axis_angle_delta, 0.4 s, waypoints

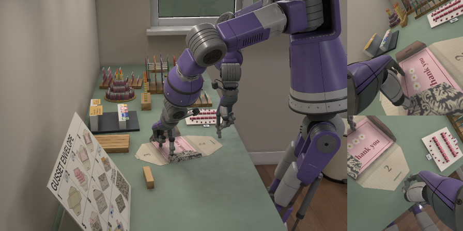R 236 16 58, -40 46 -79, 52 -60 -61, 0, tips 33 78 94, 29 110 121, 5 40 64, -10 38 59. L 457 139 22, -2 2 -100, -68 73 3, 45, tips 15 -6 124, 15 -89 125, 6 -44 74, -10 -40 66. Base. Camera 104 1533 730, 21 -90 -37, -97 -22 -1

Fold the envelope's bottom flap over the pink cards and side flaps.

right position: 0.5 0.3 -1.0; rotation: -0.16 0.44 0.88 0.4; thumb: 0.0 0.0 0.1; index: -0.1 -0.1 0.1; middle: 0.0 0.0 0.0; ring: 0.0 -0.1 0.0
left position: -0.2 0.2 -0.8; rotation: -0.66 -0.71 -0.23 1.2; gripper: 4.2; thumb: -0.2 -0.3 0.0; index: 0.0 0.0 0.0; middle: 0.0 0.0 0.0; ring: 0.0 0.0 0.0
base: 0.0 0.0 0.0
